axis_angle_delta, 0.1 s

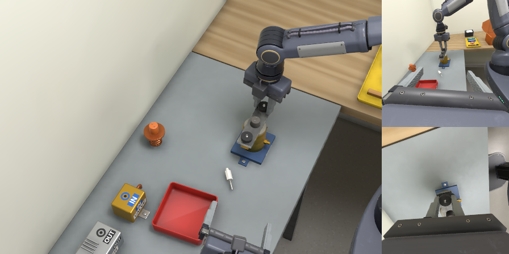R 474 -287 114, 2 2 -100, -94 35 -1, 28. L 441 106 235, 5 -95 -31, -97 3 -24, 110. Camera 349 628 1291, 20 -55 -81, -95 -30 -3

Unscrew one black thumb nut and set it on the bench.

right position: -0.2 -0.2 0.0; rotation: -0.05 -0.01 1.00 29.5; gripper: 0.0
left position: 0.0 0.0 0.0; rotation: 0.16 -0.98 -0.14 0.1
